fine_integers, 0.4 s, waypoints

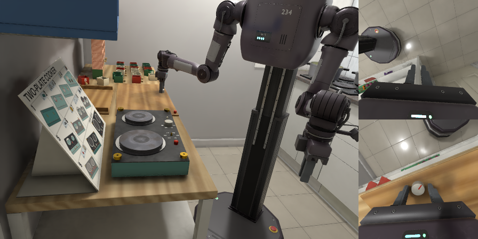R -10 -658 24, 1 0 -100, 84 54 1, 51. L 467 282 107, 0 0 -100, 93 37 0, 15. Base. Camera 1168 333 496, -75 -53 -40, -61 79 10
-1006,-65816,2417,15049,27509,51,5050,46671,28219,10658,-17656,-25962,10,1463,0,0,0

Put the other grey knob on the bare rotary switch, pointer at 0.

-1050,-65855,2415,15047,27516,51,2050,46677,28221,10648,-17658,-25969,22,1463,-1,0,-2
